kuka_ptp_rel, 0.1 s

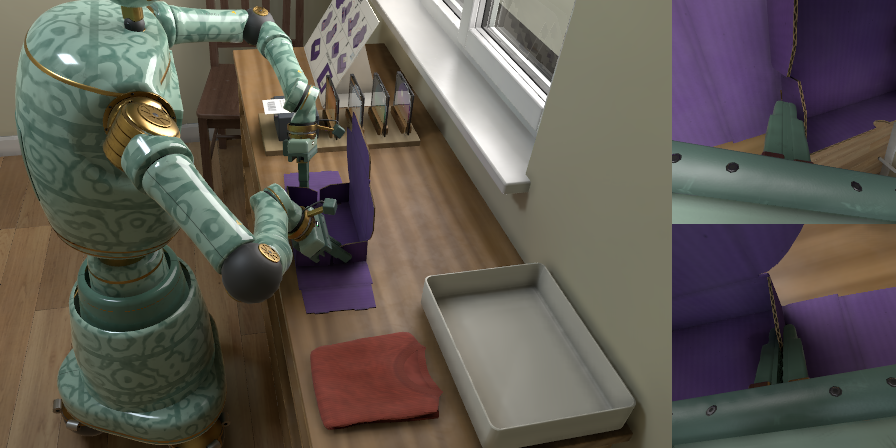R joints 70 64 -98 135 31 -90 123, 467 -262 29, 72 -8 -69, -11 -99 0, 2. L joints 94 20 -100 104 102 -68 77, 435 -33 47, -5 -37 -93, -43 -83 36, 0. Torso joints 234. Base. Camera 143 -1186 931, 24 73 -64, 96 -27 4

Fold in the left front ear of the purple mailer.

R: GRIP(0.0)
L: PTP_REL {A1 -0.14, A2 -1.67, A3 -0.27, A4 -0.04, A5 -1.09, A6 0.99, A7 5.71}
L: GRIP(0.4)
